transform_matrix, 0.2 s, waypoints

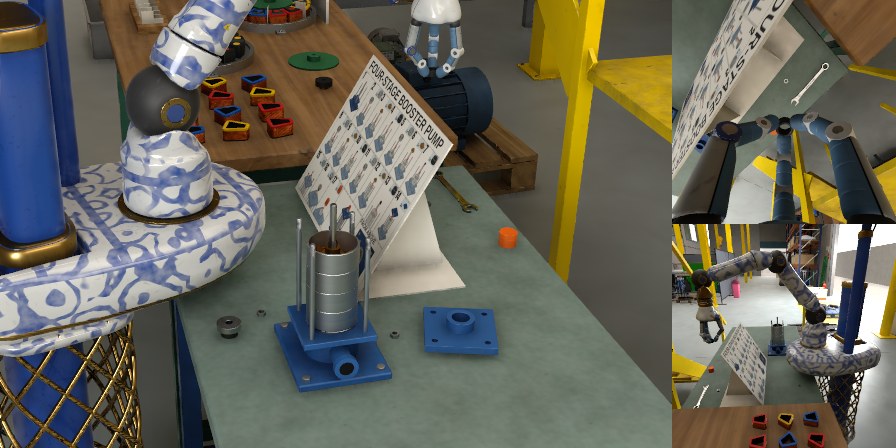R 591 51 278, 0 1 -100, 100 -7 0, 15, tips 0 -15 146, 14 8 146, -14 8 146. Base. Camera -505 -1480 958, 45 76 -47, 87 -50 2
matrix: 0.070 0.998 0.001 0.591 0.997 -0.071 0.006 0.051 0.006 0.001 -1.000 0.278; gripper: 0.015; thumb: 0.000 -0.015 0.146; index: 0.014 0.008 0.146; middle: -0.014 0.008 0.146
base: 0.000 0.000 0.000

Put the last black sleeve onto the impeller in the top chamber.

matrix: 0.140 0.990 -0.007 0.557 0.990 -0.140 0.008 0.014 0.006 -0.008 -1.000 0.297; gripper: 0.001; thumb: 0.000 -0.007 0.142; index: 0.004 0.003 0.141; middle: -0.004 0.002 0.140
